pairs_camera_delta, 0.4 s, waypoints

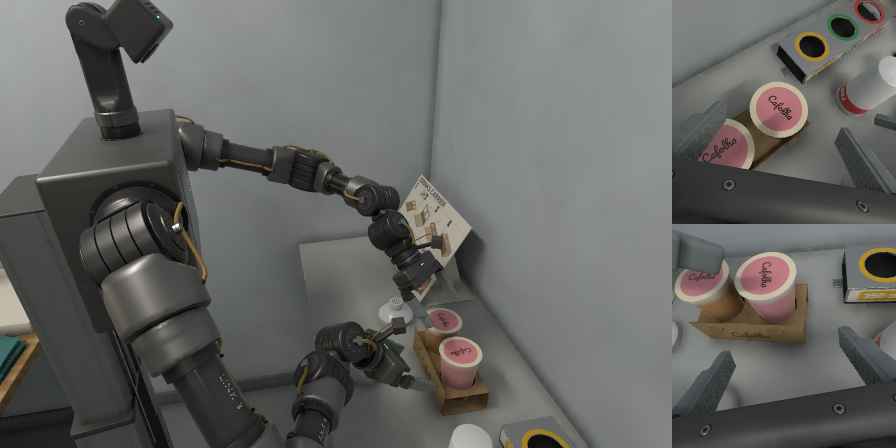R 160 299 897, 73 39 57, 41 42 -81, 104. L 236 188 957, 56 83 -5, -64 39 -67, 110. Base. Camera 863, -4 -88 -47

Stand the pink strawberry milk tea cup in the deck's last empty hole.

done
